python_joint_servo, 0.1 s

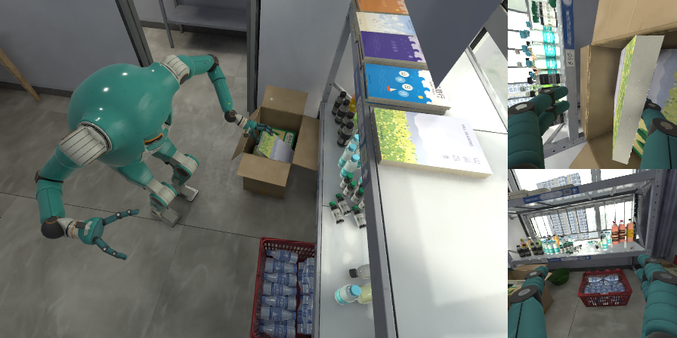R joints -12 15 56 138 120 -51 32, 331 -387 768, 91 41 -7, 40 -91 -8, 126, tips 0 -75 146, 12 74 147, -12 74 147. L joints 10 67 -22 115 -40 -46 108, 472 433 505, 88 18 -44, -43 -8 -90, 101, tips 0 76 144, 12 -43 147, -12 -42 147. Torso joints 229. Base. Camera 825 -468 1592, -24 51 -83, 89 46 2
right.servo_j([-0.210, 0.263, 0.974, 2.407, 2.097, -0.896, 0.550])
right.gripper.move(0.126)
right.move_thumb(0.000, -0.075, 0.146)
right.move_index(0.012, 0.074, 0.147)
right.move_middle(-0.012, 0.074, 0.147)
left.servo_j([0.179, 1.177, -0.381, 1.999, -0.691, -0.796, 1.883])
left.gripper.move(0.101)
left.move_thumb(0.000, 0.076, 0.144)
left.move_index(0.012, -0.043, 0.147)
left.move_middle(-0.012, -0.042, 0.147)
torso.move(0.229)
base.move(0.000, 0.000, 0.000)

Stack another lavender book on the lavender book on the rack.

left.servo_j([0.207, 1.205, -0.401, 1.996, -0.601, -0.790, 1.846])
left.gripper.move(0.087)
left.move_thumb(0.000, 0.072, 0.146)
left.move_index(0.012, -0.031, 0.147)
left.move_middle(-0.012, -0.030, 0.147)
